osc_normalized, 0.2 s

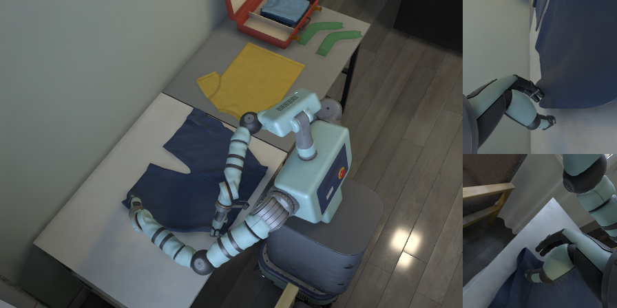R 288 303 157, 0 0 -100, 4 100 0, 39, tips 12 14 104, 18 65 105, 4 65 105. L 661 414 160, 52 20 -83, -55 82 -15, 39, tips 12 -14 104, 18 -65 105, 3 -66 105. Base. Camera -220 842 1955, 31 -41 -86, -85 -53 -6

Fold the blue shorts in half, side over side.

[-0.007, 0.000, -0.037, 0.000, 0.000, 0.000, 0.03, 0.000, 0.000, 0.000, 0.000, 0.000, 0.000, 0.000, 0.000, 0.000, 0.006, 0.000, -0.049, 0.000, 0.000, 0.000, 0.02, 0.000, 0.000, 0.000, 0.000, 0.000, 0.000, 0.000, 0.000, 0.000, 0.000, 0.000, 0.000]
